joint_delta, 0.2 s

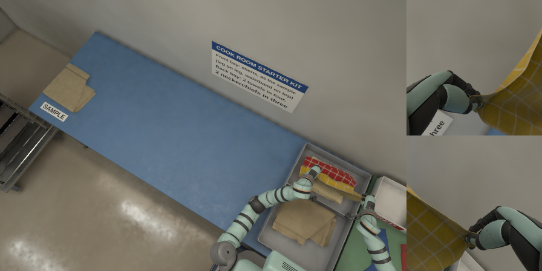R joints 111 72 -71 96 79 -73 77, 681 -208 280, 41 1 -91, 91 5 41, 0, tips 15 39 103, 18 45 106, 4 32 102. L joints 87 12 -7 88 46 -119 58, 677 52 281, 41 0 -91, -90 17 -40, 0, tips 13 -39 104, 19 -42 106, 4 -36 104. Torso joints 147. Base. Camera 124 308 1707, 28 20 -94, 53 -85 -2

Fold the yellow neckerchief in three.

R494512495524515490513500t502530481i497474486m501494496 L485513479525540465546500t505468479i495525485m502510493 B500500500
